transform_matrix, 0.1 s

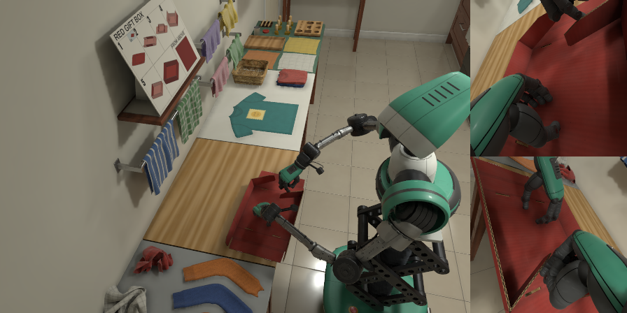R 473 -69 57, 6 5 -100, 76 64 8, 0, tips 21 44 80, 18 42 121, 6 43 75, -10 40 66, -22 39 60. L 541 86 16, 2 -1 -100, -47 88 -2, 38, tips 15 -26 122, 21 -78 125, 4 -81 125, -13 -83 122, -27 -85 110. Base. Camera 359 1027 1303, 23 -70 -68, -96 -26 -6
right matrix: -0.643 0.763 0.061 0.473 0.765 0.642 0.046 -0.069 -0.004 0.076 -0.997 0.057; gripper: 0.000; thumb: 0.021 0.044 0.080; index: 0.018 0.042 0.121; middle: 0.006 0.043 0.075; ring: -0.010 0.040 0.066; little: -0.022 0.039 0.060
left matrix: -0.882 -0.470 0.016 0.541 -0.471 0.882 -0.014 0.086 -0.007 -0.020 -1.000 0.016; gripper: 0.038; thumb: 0.015 -0.026 0.122; index: 0.021 -0.078 0.125; middle: 0.004 -0.081 0.125; ring: -0.013 -0.083 0.122; little: -0.027 -0.085 0.110
base: 0.000 0.000 0.000

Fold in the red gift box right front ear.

right matrix: -0.644 0.763 0.059 0.474 0.765 0.642 0.046 -0.065 -0.003 0.075 -0.997 0.055; little: -0.023 0.039 0.061
left matrix: -0.883 -0.469 -0.002 0.538 -0.469 0.883 0.002 0.090 0.001 0.003 -1.000 -0.003; gripper: 0.056; thumb: 0.015 -0.012 0.125; index: 0.021 -0.081 0.125; middle: 0.004 -0.083 0.125
